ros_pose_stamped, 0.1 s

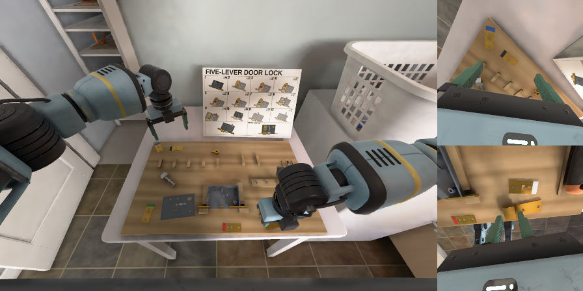R 342 -157 794, 0 0 -100, 13 -99 0, 32. L 655 185 860, 1 0 -100, 49 -87 0, 110. Base. Head 0 48. Camera 204 0 1277, 67 0 -74, 0 -100 0
right_pose: {position: {x: 0.3424, y: -0.1570, z: 0.7944}, orientation: {x: -0.998, y: -0.063, z: 0.001, w: 0.001}}
right_gripper: {position: 0.0317}
left_pose: {position: {x: 0.6546, y: 0.1849, z: 0.8598}, orientation: {x: 0.967, y: 0.256, z: 0.003, w: 0.001}}
left_gripper: {position: 0.1100}
base: {forward: 0.0000, left: 0.0000, turn_left: 0.000}
head: {pan: -0.001, tilt: 0.838}

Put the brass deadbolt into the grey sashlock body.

right_pose: {position: {x: 0.3441, y: -0.1572, z: 0.7830}, orientation: {x: -0.998, y: -0.059, z: 0.002, w: 0.001}}
left_pose: {position: {x: 0.6545, y: 0.1849, z: 0.8598}, orientation: {x: 0.967, y: 0.256, z: 0.003, w: 0.001}}
base: {forward: -0.0001, left: -0.0001, turn_left: 0.000}
head: {pan: 0.000, tilt: 0.838}
